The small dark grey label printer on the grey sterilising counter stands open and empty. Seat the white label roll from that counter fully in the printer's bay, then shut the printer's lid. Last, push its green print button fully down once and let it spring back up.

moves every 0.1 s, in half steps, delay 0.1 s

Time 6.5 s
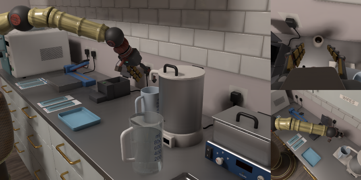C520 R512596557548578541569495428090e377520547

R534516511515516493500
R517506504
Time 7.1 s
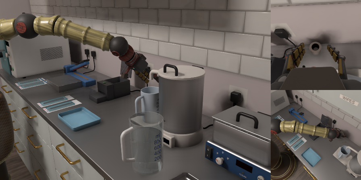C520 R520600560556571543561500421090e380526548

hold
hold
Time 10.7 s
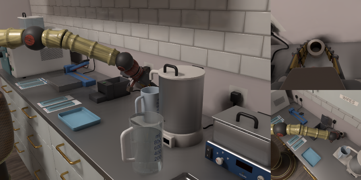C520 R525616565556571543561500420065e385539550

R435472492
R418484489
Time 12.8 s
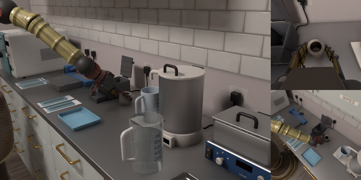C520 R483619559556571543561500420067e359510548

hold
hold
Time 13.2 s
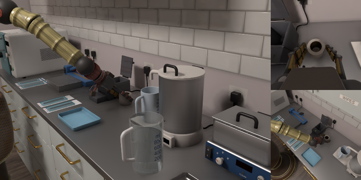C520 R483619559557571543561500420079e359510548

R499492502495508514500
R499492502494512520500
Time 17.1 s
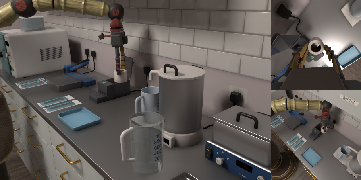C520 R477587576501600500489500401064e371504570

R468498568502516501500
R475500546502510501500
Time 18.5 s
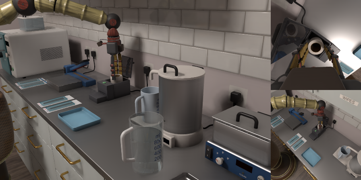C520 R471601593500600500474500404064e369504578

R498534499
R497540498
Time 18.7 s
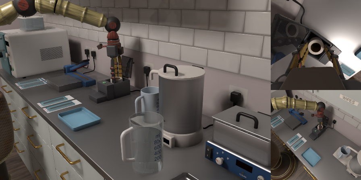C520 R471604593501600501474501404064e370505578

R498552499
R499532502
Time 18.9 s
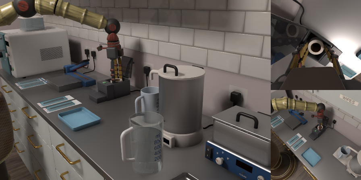C520 R470608592500600501474501404064e371507578

R496510499
hold
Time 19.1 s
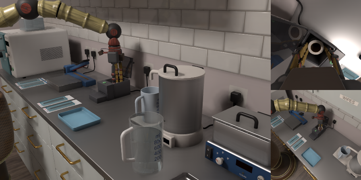C520 R471612593500600500474500404064e372508578

hold
hold
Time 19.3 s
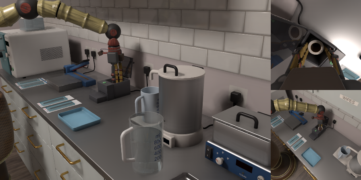C520 R471612593501600500474500404064e372508578

R497502498500500500510
R497502498500500500504
hold
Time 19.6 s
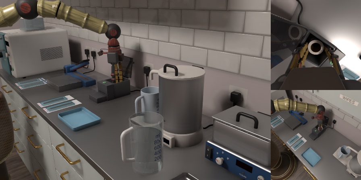C520 R471612593501600500474500404064e372508578

hold
hold
hold
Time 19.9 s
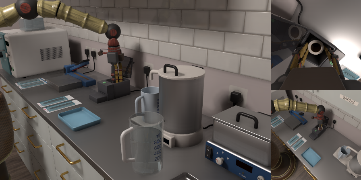C520 R471612593501600500474500404064e372508578

hold
hold
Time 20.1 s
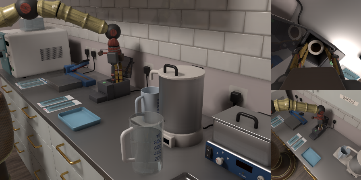C520 R471613593501600500474500404067e372508578

hold
hold
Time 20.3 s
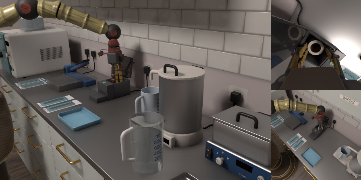C520 R471613593501600500474500404068e372508578

R494484498
R496466499500500500490
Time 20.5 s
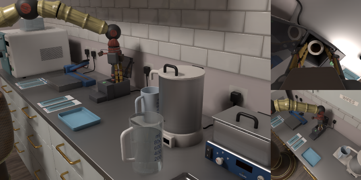C520 R471613593501600500474500404068e372508578

R498436499501500498490
R500416500499496497460
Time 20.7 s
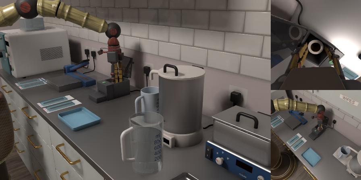C520 R471609593500600500474500403068e371507578

R502420501500486490460
R505436503498476482460
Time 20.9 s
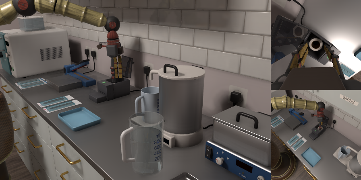C520 R471601593502600500476500403062e369504578

R507448505496470478460
R508448506494470477460
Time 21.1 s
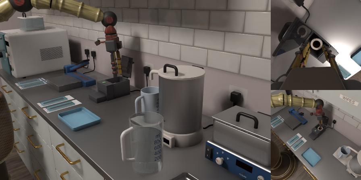C520 R472595594509600500485501401046e366500578

R509448508495470475460
R507448507495468475467
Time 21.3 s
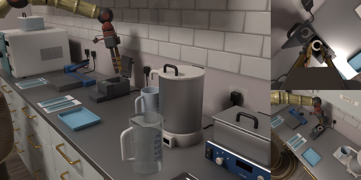C520 R473590595517598499496500400028e362495578

R508446506495468475500
R507446505495468475500
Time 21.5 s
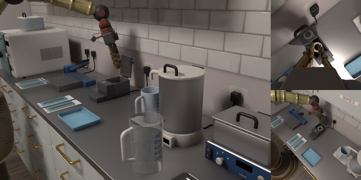C520 R474585596526597500507498400011e357491578

R507448507495470475500
R509448508495470475500
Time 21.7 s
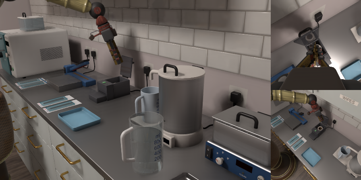C520 R475581596534594502518496402000e352487577

R512452511494468477500
R517458514494468477500
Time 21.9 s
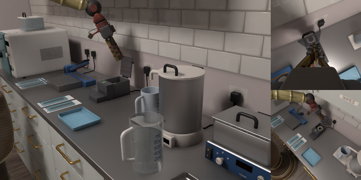C520 R476576597542591505528492404000e348484577

R535462527496472478500
R550466537498476479500
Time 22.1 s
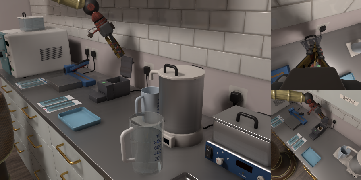C520 R478572599548587508538488408000e346482576

R559476545499480484500
R557490544499482487500
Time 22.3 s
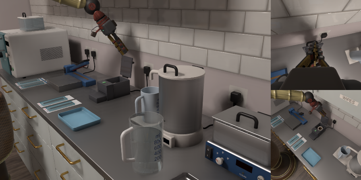C520 R484569604553584512544484412000e347483577

R543514532498488496500
R525532517498494503500
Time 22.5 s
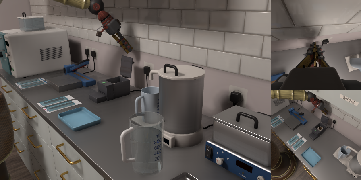C520 R490569609555582514549482415000e351486578

R510538507498498506500
R502530501498500506500
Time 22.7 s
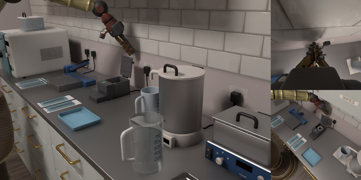C520 R493573610553584514550482415000e355489580

R498514499
R497502498
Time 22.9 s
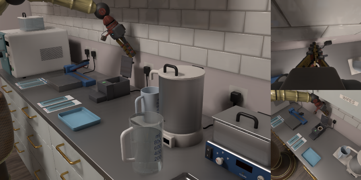C520 R493577610551585513551483416000e357491580

hold
hold
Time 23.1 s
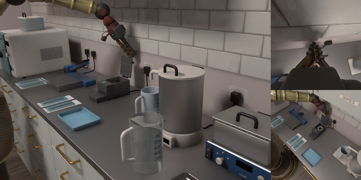C520 R493577610551585513551483416000e357492580

hold
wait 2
R499496497
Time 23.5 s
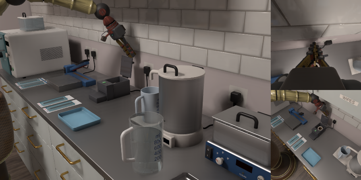C520 R493577610551585513551483416000e357492580

hold
hold
hold
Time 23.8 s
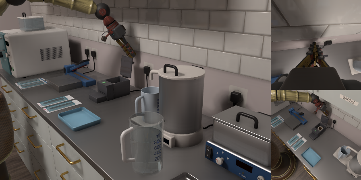C520 R493577610551585513551483416000e358492580

R487492491
R474488482
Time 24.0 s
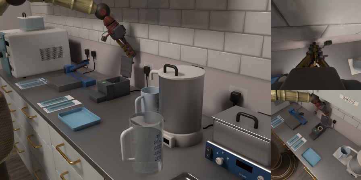C520 R493577610551585513551483416000e358492580

R457482468
R445482457501502503500
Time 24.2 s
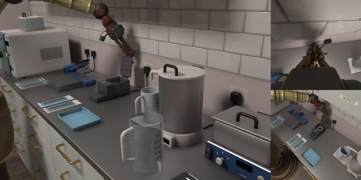C520 R490576608551585513551483415000e355490580

R438490452
R437498454499500504500
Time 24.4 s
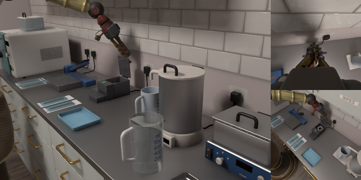C520 R485574604551585513550483415000e351486577

R441510462498498506500
R446514470498500506500
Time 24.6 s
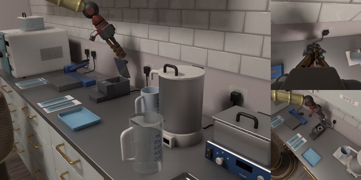C520 R478575599550586513551484415000e346483575

R453518477
R456518479499500504500
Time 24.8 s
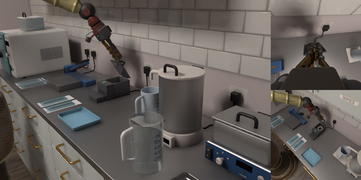C520 R473577596548587513551484415000e343480574

R459518481499500504500
R464520482
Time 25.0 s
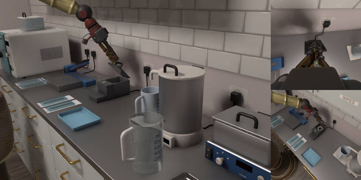C520 R469579595547587513551485415000e340479573

R469526486
R475530487501500503500
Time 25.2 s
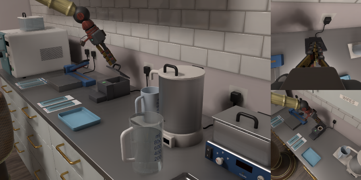C520 R466582593547588512551485415000e339478572

R484534491
R488538492499500502500
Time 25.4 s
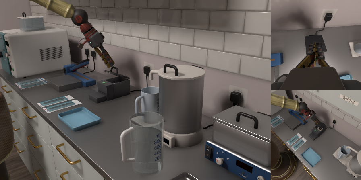C520 R464585592546588513551485415000e338478572

R493536495
R497532498
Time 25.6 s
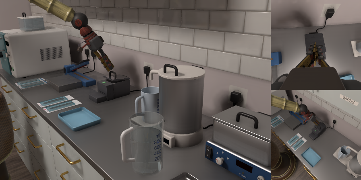C520 R463589591546588512551485415000e339479572

R496532499
R494530498
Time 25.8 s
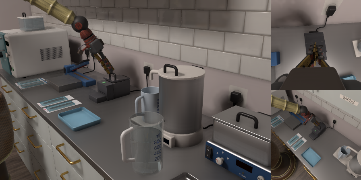C520 R463593591546588512551485415000e340480572

R492530497
R491536499
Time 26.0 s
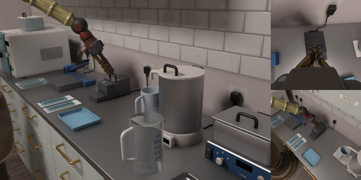C520 R463594591547587512551484415000e340481572

R493534500
hold
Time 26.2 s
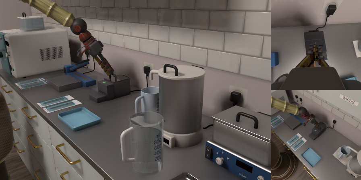C520 R463594591548587512551484415000e341481572

R493522500
R493508500
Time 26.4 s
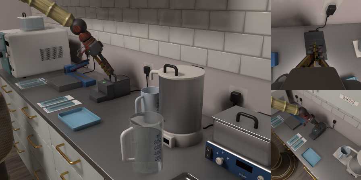C520 R463594591548587512551484415000e341481572

R493492500
R493476500
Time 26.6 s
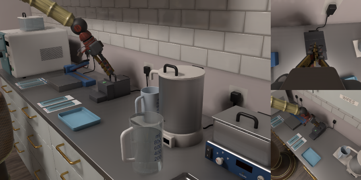C520 R463594591547588512551484415000e341481572

R493472500
hold
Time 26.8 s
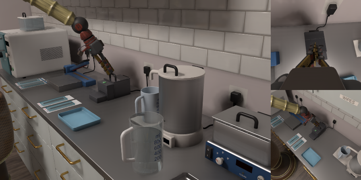C520 R463592592546588512551485415000e340480572

hold
hold
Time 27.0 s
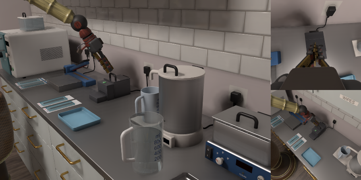C520 R462591592546588512551485415000e339479572

hold
hold
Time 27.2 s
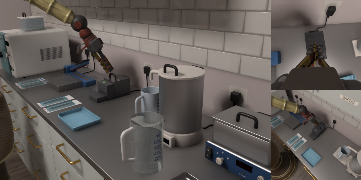C520 R462591591546588512551485415000e339480572

hold
R491498489
